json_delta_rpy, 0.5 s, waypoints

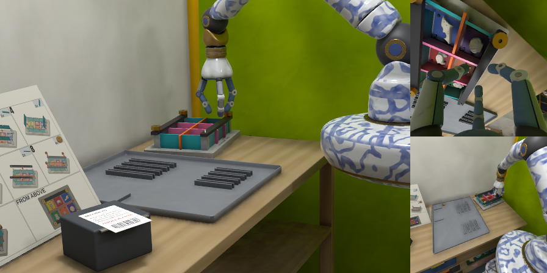R 582 -118 902, -1 0 -100, -100 -7 1, 46, tips 0 -28 147, 24 14 147, -32 18 147. Base. Camera -255 1605 1286, 44 -87 -24, -89 -45 -4

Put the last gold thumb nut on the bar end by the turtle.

{"arm": {"position": {"x": 42.6, "y": 40.8, "z": 7.9}, "rotation": {"roll": 0.1, "pitch": 0.5, "yaw": 47.8}, "grip": 0.29, "thumb": {"thumb_x": 0.0, "thumb_y": 0.1, "thumb_z": 0.0}, "index": {"index_x": -0.1, "index_y": -0.1, "index_z": 0.1}, "middle": {"middle_x": 7.3, "middle_y": -4.9, "middle_z": 0.0}}}
